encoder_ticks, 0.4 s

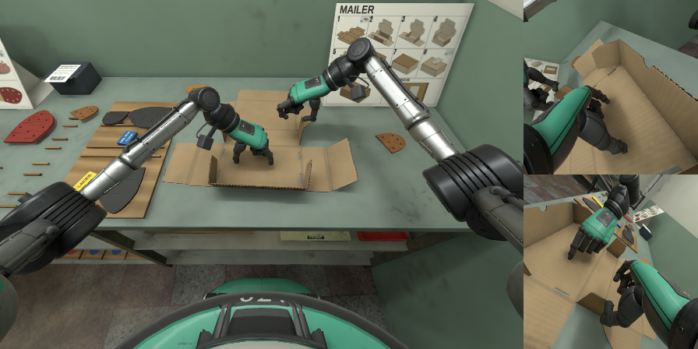R joints 61 24 -41 62 86 -81 -67, 582 -101 72, 2 12 -99, 5 99 12, 25, tips 15 21 105, 16 78 107, 6 43 74, -10 41 66, -21 39 60. L joints 49 26 -49 87 76 -76 -53, 473 22 15, 1 -1 -100, 6 100 -1, 60, tips 15 6 124, 15 -95 125, 6 -44 73, -9 -41 64, -21 -39 58. Torso joints 259. Base. Head 0 50. Camera 116 0 480, 56 0 -83, 0 -100 0
2741,2321,1583,2759,3026,1125,1287,25,15,21,105,16,78,107,6,43,74,-10,41,66,-21,39,60,2602,2341,1495,3043,2916,1178,1445,60,15,6,124,15,-95,125,6,-44,73,-9,-41,64,-21,-39,58,259,0,0,2048,2048,2620

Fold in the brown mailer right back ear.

2712,2241,1592,2677,3036,1191,1230,30,16,15,107,15,78,107,6,43,74,-10,41,66,-21,39,60,2594,2338,1487,3025,2911,1186,1432,46,15,1,125,15,-95,126,6,-44,73,-10,-41,64,-21,-39,58,258,0,0,2048,2047,2620
